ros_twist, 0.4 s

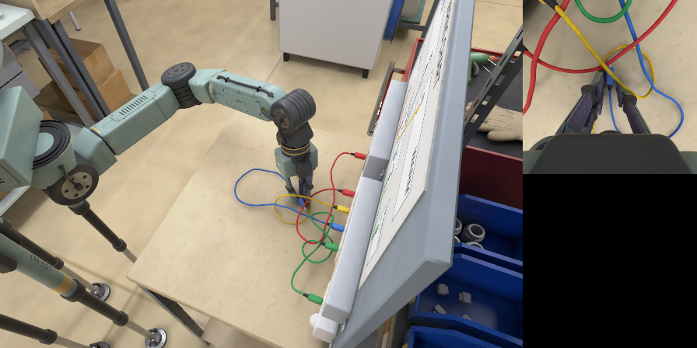R 746 -138 22, 3 -20 -98, -99 -13 0, 20. Base. Camera 569 -545 716, 12 58 -81, 96 -26 -4

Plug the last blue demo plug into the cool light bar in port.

twist: {linear: {x: 0.001, y: -0.004, z: -0.004}, angular: {x: 0.00, y: 0.00, z: 0.00}}
gripper: {position: 0.010}
cmd_vel: {linear: {x: 0.000, y: 0.000}, angular: {z: 0.000}}
